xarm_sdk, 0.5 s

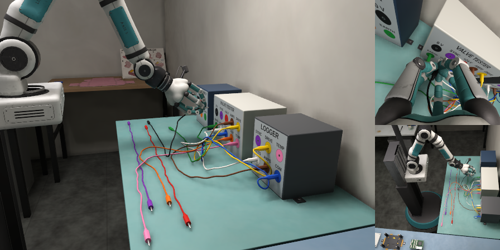R 637 -13 134, 80 -9 -59, -33 -89 -31, 6, tips 0 -9 143, 11 -4 143, 5 7 142, -6 13 145, -13 -7 145. Base. Camera 217 -1003 393, 33 90 -29, 94 -35 -1
arm.set_servo_cartesian([637.1, -13.0, 134.5, -152.1, -47.9, -41.7])
arm.set_gripper_position(31)
arm.move_thumb(0.0, -9.5, 142.8)
arm.move_index(10.8, -3.6, 143.3)
arm.move_middle(5.3, 7.5, 142.3)
arm.move_ring(-5.6, 12.8, 144.5)
arm.move_little(-12.7, -6.7, 144.6)
base.move(0.0, 0.0, 0.0)

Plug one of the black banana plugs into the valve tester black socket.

arm.set_servo_cartesian([664.4, 15.6, 122.6, -151.2, -55.6, -39.6])
arm.set_gripper_position(32)
arm.move_thumb(0.0, 4.9, 133.3)
arm.move_index(-15.7, 6.4, 118.8)
arm.move_middle(-6.7, -10.5, 127.3)
arm.move_ring(4.6, -15.2, 123.5)
arm.move_little(10.9, 10.8, 123.6)
